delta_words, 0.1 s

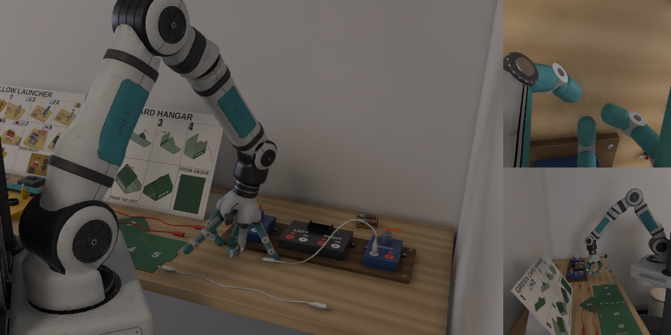R -43 588 1101, -26 97 -2, -35 -7 93, 26, tips 0 -21 132, 112 -36 130, 13 17 132, -13 17 132, -110 -36 132. Base. Camera 617, 1 33 94, 100 -3 0

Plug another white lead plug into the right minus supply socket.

R left 4 up 2 near 11 open 1t500500500i502499498m500500500r500500500l497499497 B500500500
